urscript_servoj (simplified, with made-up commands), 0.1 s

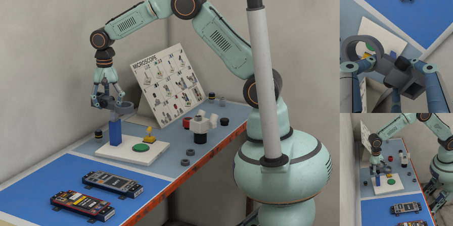R joints -1 28 83 1 60 7, 540 10 961, -1 1 -100, 99 -12 -1, 53, tips 0 -49 146, 22 14 145, -24 13 145. Torso joints 236. Base. Camera -305 1759 1683, 30 -88 -37, -95 -32 -1
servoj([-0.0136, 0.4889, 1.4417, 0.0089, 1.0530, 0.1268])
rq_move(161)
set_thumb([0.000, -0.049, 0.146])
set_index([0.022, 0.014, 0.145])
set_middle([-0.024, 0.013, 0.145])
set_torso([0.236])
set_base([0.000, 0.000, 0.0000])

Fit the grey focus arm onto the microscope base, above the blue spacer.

servoj([0.0376, 0.4143, 1.5339, 0.0085, 1.0593, 0.0692])
rq_move(186)
set_thumb([0.000, -0.019, 0.139])
set_index([-0.008, -0.005, 0.126])
set_middle([0.006, -0.004, 0.128])
set_base([0.000, 0.000, 0.0001])
